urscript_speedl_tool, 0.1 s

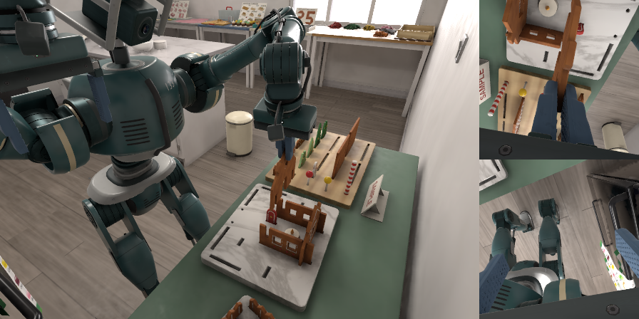R -259 180 362, 0 100 0, -64 0 -77, 110. L 95 316 500, 13 96 23, -87 1 49, 6. Base. Camera 573, -1 55 83, 100 1 0

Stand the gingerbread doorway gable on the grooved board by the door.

speedl(in_tool([0.000, 0.000, 0.000, 0.00, 0.00, 0.00]), a=5) # right
rq_move(0) # right
speedl(in_tool([0.069, 0.008, 0.112, 0.00, 0.00, 0.00]), a=5) # left
rq_move(254) # left
set_base([0.000, 0.000, 0.00])
